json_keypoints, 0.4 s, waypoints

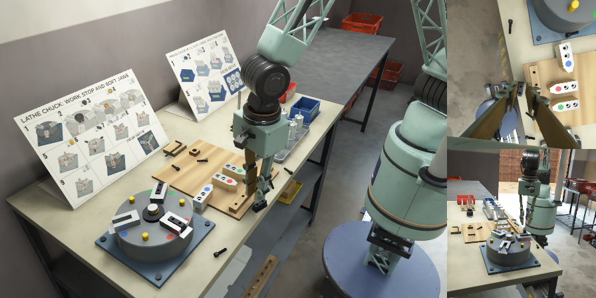R 389 531 82, 0 -1 -100, 95 -31 0, 24. Base. Camera 94 1133 701, 45 -67 -58, -83 -56 1
{"arm": {"points": [388.8, 532.1, 202.3, 367.6, 538.3, 82.3, 409.6, 524.5, 82.3]}, "base": [0.0, 0.0, 0.000]}

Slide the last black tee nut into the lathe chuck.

{"arm": {"points": [388.1, 532.8, 157.0, 367.1, 539.2, 37.0, 409.1, 525.4, 37.0]}, "base": [0.0, -0.1, 0.000]}
